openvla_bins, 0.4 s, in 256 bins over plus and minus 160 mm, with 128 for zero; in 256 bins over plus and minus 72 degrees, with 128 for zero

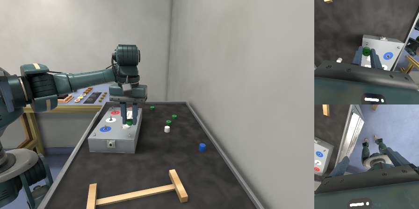R -391 19 344, -3 93 37, -71 24 -66, 110. L -92 53 545, -3 93 37, -99 -7 8, 23. Base. Camera 1457, 3 -93 -37

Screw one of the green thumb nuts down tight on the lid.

128 128 128 128 128 128 255 127 142 133 128 128 128 28 128 128 128
